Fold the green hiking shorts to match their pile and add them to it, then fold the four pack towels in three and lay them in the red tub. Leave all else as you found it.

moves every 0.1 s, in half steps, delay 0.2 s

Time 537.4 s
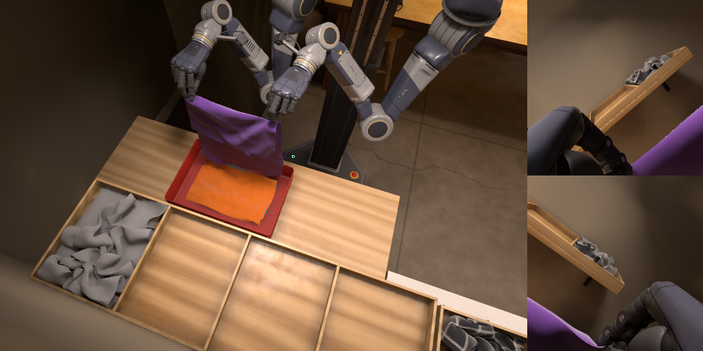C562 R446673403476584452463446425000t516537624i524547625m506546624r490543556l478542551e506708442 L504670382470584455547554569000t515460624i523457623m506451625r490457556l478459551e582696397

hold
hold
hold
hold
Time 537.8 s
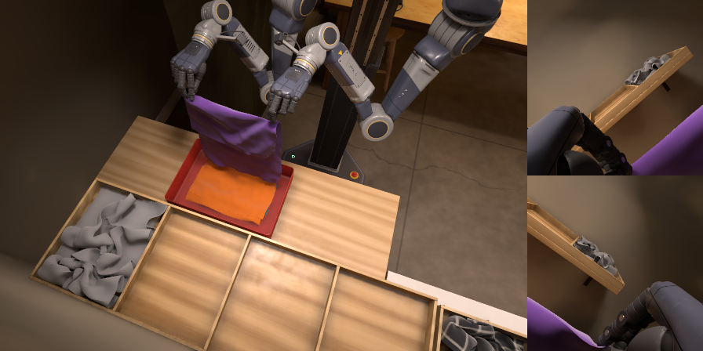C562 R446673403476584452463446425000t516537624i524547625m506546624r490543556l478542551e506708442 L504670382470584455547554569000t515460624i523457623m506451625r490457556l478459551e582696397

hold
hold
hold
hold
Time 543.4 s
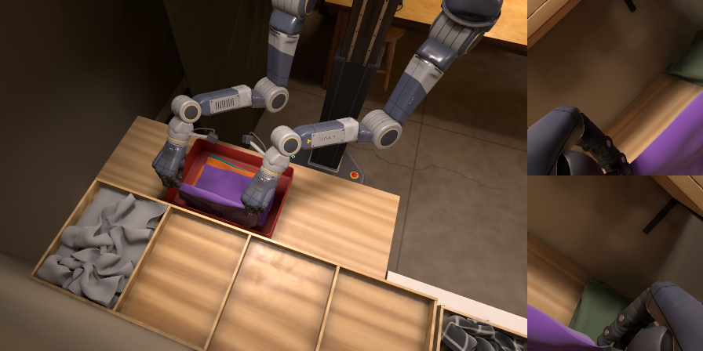C562 R430723359490598481457479412000t516538624i525548625m506546624r490543556l478542551e505705432 L488722338488598483555521581000t515460624i523457623m506451626r490457556l478459551e584693389

hold
hold
hold
R506502511502500500500 L506502511500500498500
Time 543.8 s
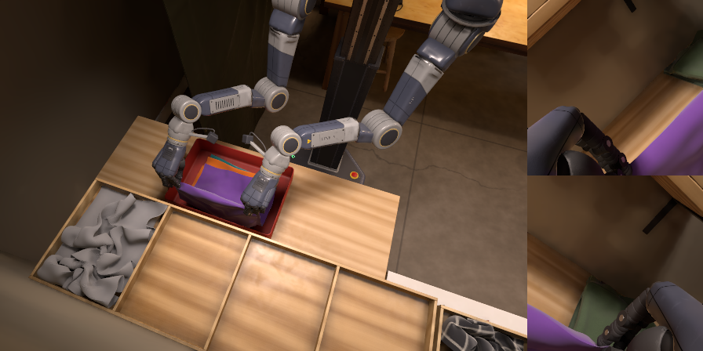C562 R430723359490598481457479412000t516538624i525548625m506546624r490543556l478542551e505705433 L488722338488598483555521581000t515460624i523457623m506451626r490457556l478459551e584693389

R511506522504500499500 L511506522502500498500
R513512532 L513512534504500499500
R516516539504500499500 L516518541505500497500e513512508
R518522543505500497500 L519524545505500497500
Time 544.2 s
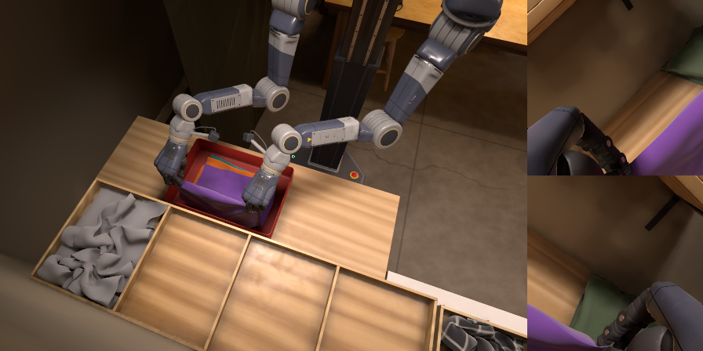C562 R432724363491598483457481412000t516538624i525548625m506546624r490543556l478542551e506706435 L489724342489598484555519581000t515460624i523457623m506451626r490457556l478459551e585695391

R518524543505500497500 L520526543505500497500
R520528543507500497500 L517530545505500497500
R518532543507500497500 L518532543505500497500
R516534541507500497500 L518534541505500497500
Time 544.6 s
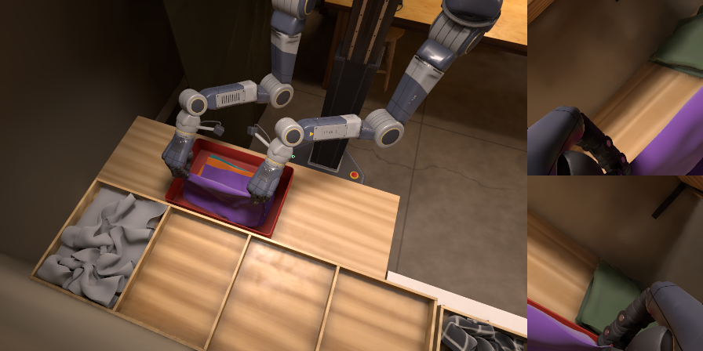C562 R435730373493599487456486411000t516538624i525548625m506546624r490543556l478542551e510708441 L493730352492599488556515582000t515460624i523457623m506451626r490457556l478459551e589699394

R515538537507500497500 L516538539507500495500
R515540535505500497500 L515542537
R515542533505500497500 L515544535505500497500t507460476
R515542533507500497500 L515544535505500497500
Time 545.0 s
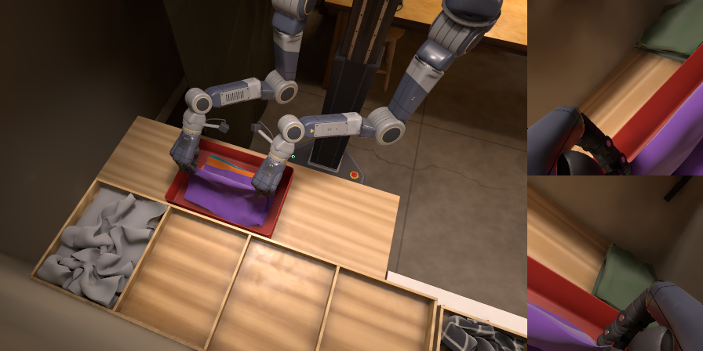C562 R438739382496600491456490411000t516538624i525548625m506546624r490543556l478542551e514710447 L496738361495600492556510582000t515459624i523457623m506451626r490457556l478459551e592702398

R513542532506500499500 L513542532505500497500
R513542532506500499500 L515542535507500497500
R515540535507500497500 L517540537507500497500
R517538537507500495500 L516540539507500495500
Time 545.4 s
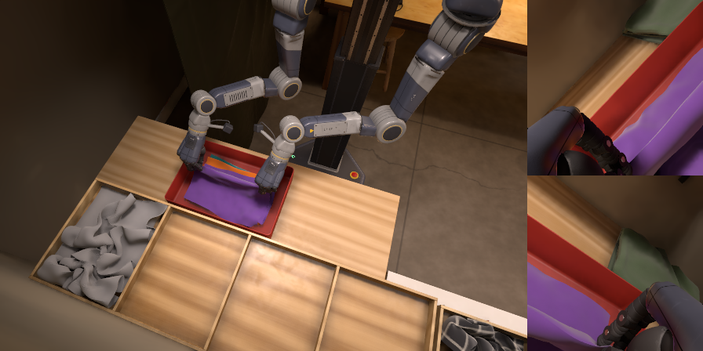C562 R441749389497600496456495410000t516538624i525548625m506546624r490543556l478542551e518711452 L499748369497600496556505583000t515459624i523456623m506451626r490457556l478459551e594704401

R516534539509500495500 L514536539509500495500
R515532537509500495500 L517534537509500495500
R513528534509500495500 L515530535509500493500
R512522528509500497500 L512522528507500495500
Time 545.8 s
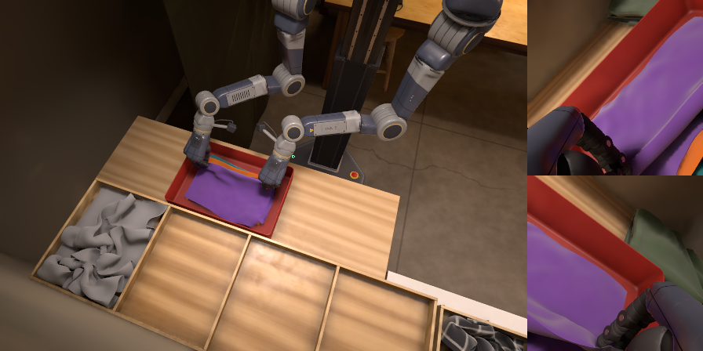C562 R444757397501600502456502410000t516538624i525548625m506546624r490543556l478542551e521711456 L502757377501600502556498583000t515459624i523456623m506451626r490457556l478459551e596705404

R509514520506500499500 L509514522505500497500
R506506511 L508508513
hold
L502498500
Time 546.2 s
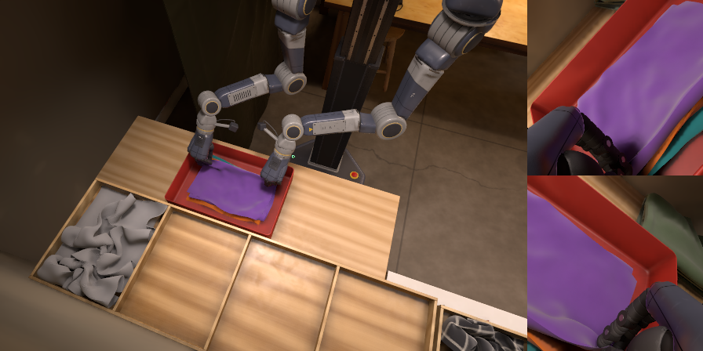C562 R446761402503600507456507410000t516538624i525548625m506546624r490543556l478542551e522711457 L504761382504600506556493583000t515459624i523456623m506451626r490457556l478459551e596706405

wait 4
L500498500
hold
hold
hold
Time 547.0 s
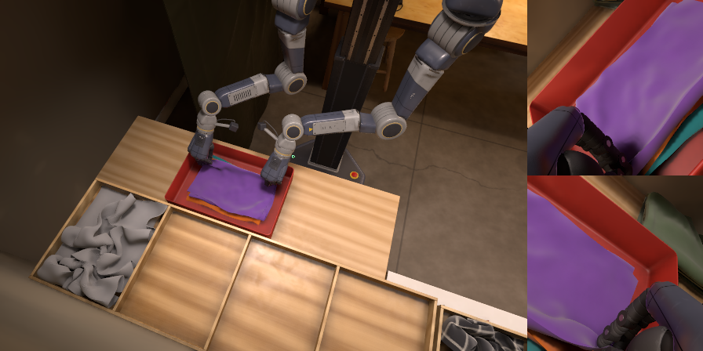C562 R446761402503600507456507410000t516538624i525548625m506546624r490543556l478542551e522711457 L504761382504600505556493583000t515459624i523456623m506451626r490457556l478459551e596705405

Rt504538479i493482491m498486490l500500501 Lt506464479i495513492m498518487r499500500
Rt501520491i498499498m500499496r500498503l500500503 Lt503483491i499500498m499505494r499501502l500501501
Rt499497499i500512500m501515501r500498507l501498507 Lt501506500i502483503m500488499r500502505l501502506
Rt499488501i501517501m500520502r500498505l500498504 Lt500515501i501482502m501484500r500502509l501502507
Rt498484501i500516499m500519502r500499503l500499502 Lt500519502i501484501m501484500
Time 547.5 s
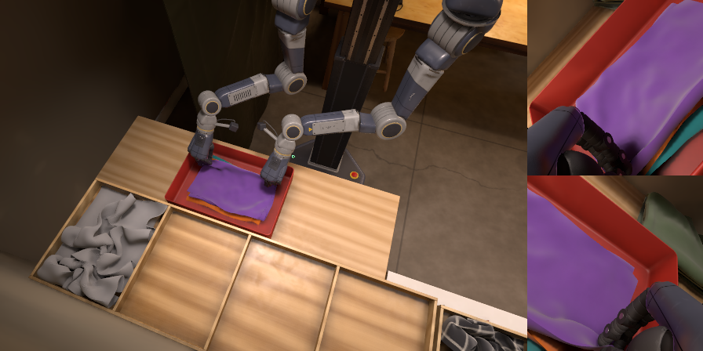C562 R446761402503600507456507410000t517540623i525554626m506551623r490541559l478541554e522711457 L504761382504600506556493583000t515458622i524451624m506446625r490459558l479460553e596705405

Rt499489501i499510500m500510501r500500502l500500502 Lt500512502i500490500m500491501l500500503
Rt500496500i499503499m500502500 Lm500498500r500500502l500500502
Rr500500502 Lt500499500
Rt500501500i500499500r500500502l500500501 Lt500499500m500501500
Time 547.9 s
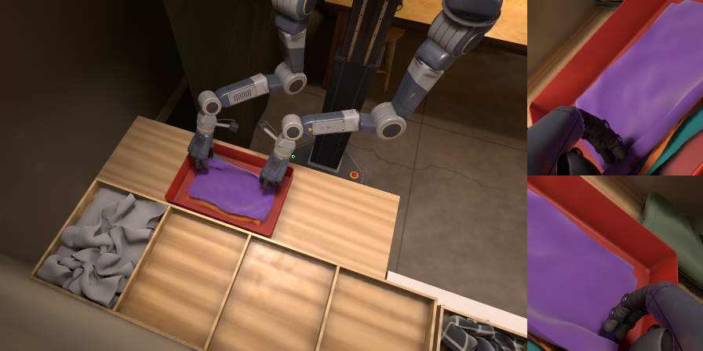C562 R446761402503600507456507410028t515526624i524568625m506569625r490540563l478540558e522711457 L504761382504600506556493583027t515475625i524434625m506431625r490460566l479461559e596705405

hold
Rr500500502
Rl501499501
hold
R499498504 L508498501
R493494507 L514494500
R488490512 L520490499
